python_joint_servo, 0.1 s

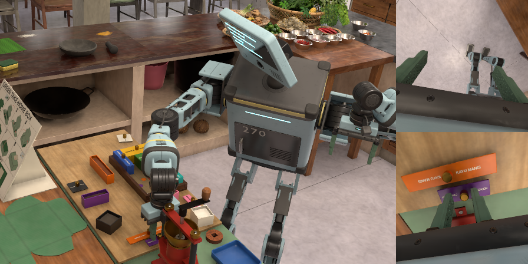R joints 116 16 -87 43 -94 89 153, 683 -200 843, -1 -1 -100, -81 58 1, 30. L joints 151 66 -81 122 -58 113 -116, 355 306 1104, 1 0 -100, 0 -100 0, 110. Torso joints 359. Base. Camera 1802 228 1875, -84 -25 -48, -33 94 9
right.servo_j([2.025, 0.276, -1.527, 0.756, -1.637, 1.546, 2.672])
right.gripper.move(0.030)
left.servo_j([2.640, 1.152, -1.417, 2.135, -1.012, 1.966, -2.024])
left.gripper.move(0.110)
torso.move(0.359)
base.move(0.000, 0.000, 0.000)

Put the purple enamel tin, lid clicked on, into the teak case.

right.servo_j([2.011, 0.275, -1.530, 0.753, -1.642, 1.531, 2.666])
